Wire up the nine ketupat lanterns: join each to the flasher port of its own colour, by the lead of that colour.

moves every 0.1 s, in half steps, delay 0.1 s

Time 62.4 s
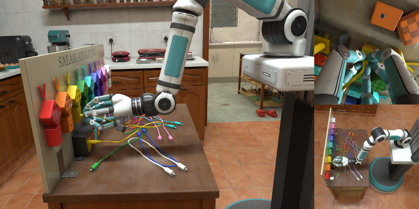C517 R442562434401513500489420559010t500483643i513496643m507509646r493508643l486495646e540459448

Rt500497500i502499500r499502500l498499499
Rt500497500m501501499r499502500l498499499
Rt500499500l499500500
Rt500498502i504499502m503504501r497505502l497499501
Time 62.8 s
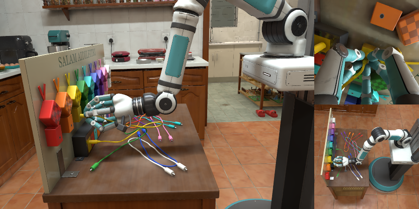C517 R443562434401513500489420559014t500480643i515496643m508510645r492510642l484495645e540459448

R501498504t500497503i506498503m505507502r495507503l493498501
Rt500497503i506498503m506509502r495507503
Ri505498502r496506503
Rt500499501
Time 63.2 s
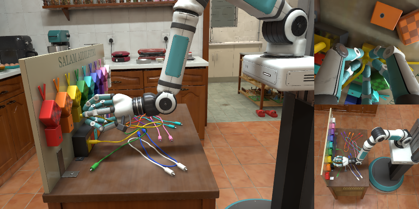C517 R443562434401513500489420559027t500477646i520494646m513517647r487516645l479493646e540459448

Rm501502500
R505496503
R511496503502500499500
R521492502501498498500r500501500
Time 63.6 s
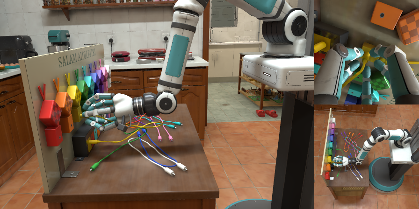C517 R443562434401514500489420559032t500476646i522493646m514519647r486519647l477493646e541459448

R532490501501498496500
R553484503501496489500i501500500
R580480507498494480500
R590474521490496467500
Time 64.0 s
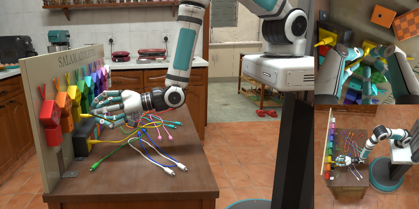C517 R452560434402520498483420558032t500476646i523493646m514520647r486520647l477493646e544453448

R587476538482500455500
R571478568476508449500
R552484603474518447500
R537488629475526451500
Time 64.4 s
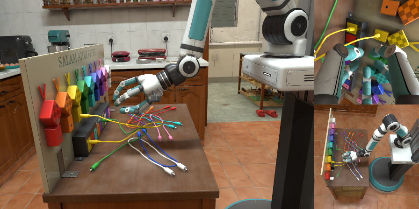C517 R470556445413550495461439569032t500476646i523493646m514520647r486520647l477493646e558433457

R524492639480532460500
R513494640481534466500
R507494640482534470500
R504496643486534473500
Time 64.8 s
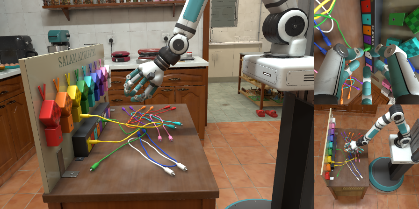C517 R474556474431572503465463586032t500476646i523493646m514520647r486520647l477493646e569423473

R504498643486536475500
R501500642487536477500
R499500642487534477500
R498504645489532478500
